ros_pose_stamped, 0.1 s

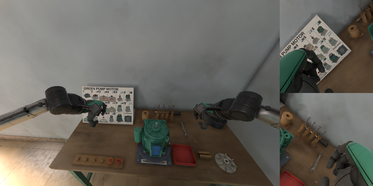R 434 -220 314, 0 -1 -100, 99 11 0, 8, tips 17 31 106, 18 64 107, 6 43 73, -10 40 65, -21 39 59. L 400 231 318, 1 -1 -100, -99 15 -1, 21, tips 17 -22 106, 17 -72 107, 7 -43 74, -10 -40 66, -21 -39 60. Base. Camera 97 9 692, 82 9 -57, 11 -99 0
right_pose: {position: {x: 0.4344, y: -0.2199, z: 0.3135}, orientation: {x: 0.667, y: 0.745, z: -0.001, w: 0.003}}
right_gripper: {position: 0.0080}
right_thumb: {thumb_x: 0.0173, thumb_y: 0.0306, thumb_z: 0.1056}
right_index: {index_x: 0.0178, index_y: 0.0638, index_z: 0.1067}
right_middle: {middle_x: 0.0064, middle_y: 0.0435, middle_z: 0.0731}
right_ring: {ring_x: -0.0098, ring_y: 0.0404, ring_z: 0.0648}
right_little: {little_x: -0.0211, little_y: 0.0393, little_z: 0.0590}
left_pose: {position: {x: 0.3998, y: 0.2305, z: 0.3181}, orientation: {x: -0.652, y: 0.758, z: -0.005, w: 0.001}}
left_gripper: {position: 0.0207}
left_thumb: {thumb_x: 0.0165, thumb_y: -0.0216, thumb_z: 0.1061}
left_index: {index_x: 0.0167, index_y: -0.0716, index_z: 0.1073}
left_middle: {middle_x: 0.0067, middle_y: -0.0431, middle_z: 0.0737}
left_ring: {ring_x: -0.0099, ring_y: -0.0403, ring_z: 0.0662}
left_little: {little_x: -0.0214, little_y: -0.0394, little_z: 0.0596}
base: {forward: 0.0000, left: 0.0000, turn_left: 0.000}

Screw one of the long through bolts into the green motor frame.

right_pose: {position: {x: 0.4850, y: -0.1932, z: 0.3062}, orientation: {x: 0.677, y: 0.736, z: -0.001, w: 0.003}}
right_gripper: {position: 0.0094}
right_thumb: {thumb_x: 0.0173, thumb_y: 0.0276, thumb_z: 0.1066}
right_index: {index_x: 0.0178, index_y: 0.0648, index_z: 0.1076}
right_middle: {middle_x: 0.0063, middle_y: 0.0435, middle_z: 0.0741}
right_ring: {ring_x: -0.0098, ring_y: 0.0404, ring_z: 0.0658}
right_little: {little_x: -0.0211, little_y: 0.0393, little_z: 0.0600}
left_pose: {position: {x: 0.4006, y: 0.2311, z: 0.3174}, orientation: {x: -0.652, y: 0.758, z: -0.004, w: 0.000}}
left_gripper: {position: 0.0213}
left_middle: {middle_x: 0.0067, middle_y: -0.0439, middle_z: 0.0732}
left_ring: {ring_x: -0.0099, ring_y: -0.0400, ring_z: 0.0655}
left_little: {little_x: -0.0209, little_y: -0.0395, little_z: 0.0590}
